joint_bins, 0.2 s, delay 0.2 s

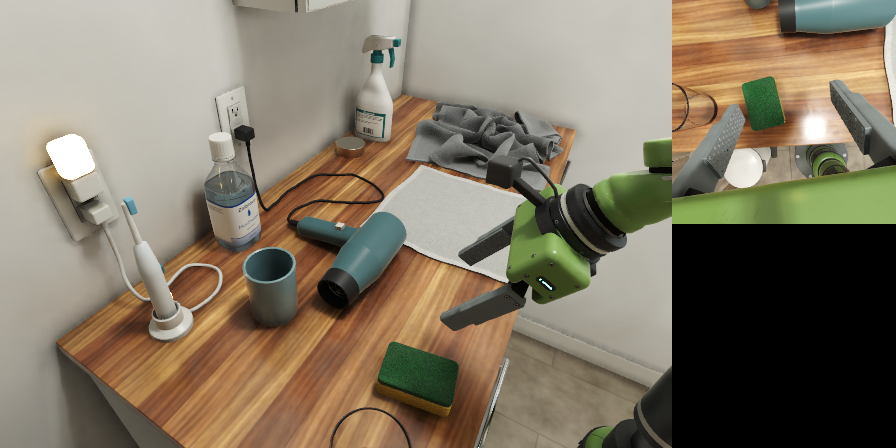R joints -42 8 122 -54 36 -122, 353 202 158, 56 2 -83, 14 -99 7, 92. Camera 311 550 493, 42 -67 -61, -85 -53 0

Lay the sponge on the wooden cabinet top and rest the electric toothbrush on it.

128 142 128 117 114 149 226
